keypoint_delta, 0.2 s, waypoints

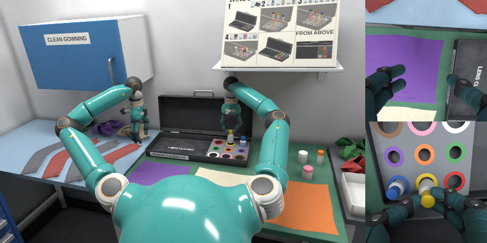R 189 596 1159, -1 100 0, -94 -1 34, 12, tips 0 -15 146, 12 14 146, -12 14 147. L -224 530 1037, 0 100 0, 33 0 94, 59, tips 0 39 145, 12 -38 147, -12 -37 146. Base. Camera 698, -3 42 91, 100 8 0

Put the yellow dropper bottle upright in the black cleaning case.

R500506499490499504512500496t500506498i500495498m500494498 L500500500501500504498500496t500500500i500500500m500500500
